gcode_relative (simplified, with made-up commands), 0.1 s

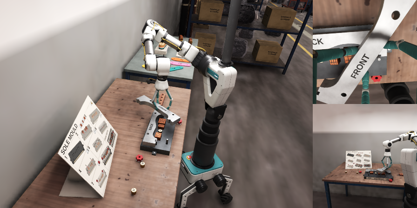R 390 -58 117, 0 0 -100, -92 -39 0, 59, tips 0 -21 196, 37 23 200, -37 23 200. Base. Camera 876 993 900, -34 -77 -55, -93 36 7

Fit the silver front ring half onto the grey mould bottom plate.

G91 G1 X-1.5 Y17.9 Z-0.2 A0.1 B0.3 C-7.1 S44.8
